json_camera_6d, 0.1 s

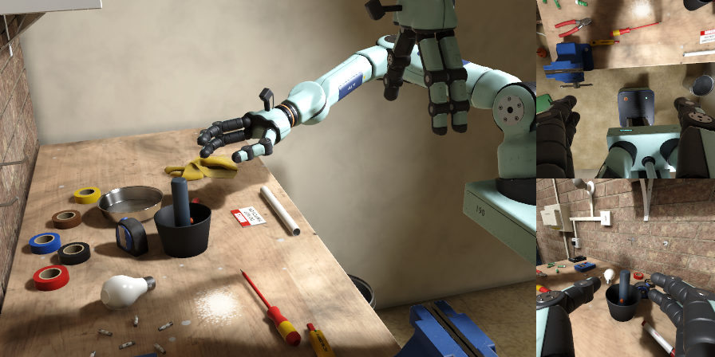R -94 -59 1285, -68 42 -60, -72 -24 65, 80, tips 0 -52 177, 15 50 178, -15 50 178. L 225 -113 925, 3 92 38, -26 -36 90, 152, tips 0 92 177, 15 -91 178, -15 -91 178. Camera 610, -3 -92 -38
{"right": {"position": [-0.094, -0.059, 1.285], "rotation": [-0.133, -0.874, -0.468, -0.721, -0.238, 0.650], "gripper": 0.080, "thumb": [0.000, -0.052, 0.177], "index": [0.015, 0.050, 0.178], "middle": [-0.015, 0.050, 0.178]}, "left": {"position": [0.225, -0.113, 0.925], "rotation": [-0.965, 0.129, -0.227, -0.259, -0.360, 0.896], "gripper": 0.152, "thumb": [0.000, 0.092, 0.177], "index": [0.015, -0.091, 0.178], "middle": [-0.015, -0.091, 0.178]}}

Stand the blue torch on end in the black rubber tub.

{"right": {"position": [-0.090, -0.067, 1.286], "rotation": [-0.133, -0.875, -0.466, -0.723, -0.236, 0.649], "gripper": 0.080, "thumb": [0.000, -0.052, 0.177], "index": [0.015, 0.051, 0.178], "middle": [-0.015, 0.050, 0.178]}, "left": {"position": [0.225, -0.113, 0.925], "rotation": [-0.965, 0.129, -0.227, -0.259, -0.360, 0.896], "gripper": 0.152, "thumb": [0.000, 0.092, 0.177], "index": [0.015, -0.091, 0.178], "middle": [-0.015, -0.091, 0.178]}}
